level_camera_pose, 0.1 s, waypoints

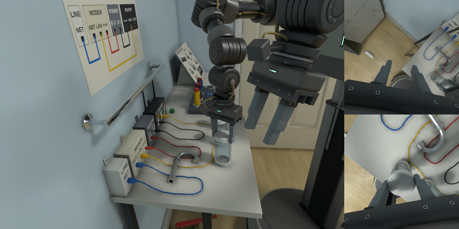R 135 412 611, 0 100 0, -71 0 71, 57. L 141 216 331, -31 95 -9, -28 0 96, 46. Camera 528, -5 45 89, 99 10 0
R534603403500600500429500571057 L535554333469595491472500596046

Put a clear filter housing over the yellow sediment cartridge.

R534580405500600500422500562053
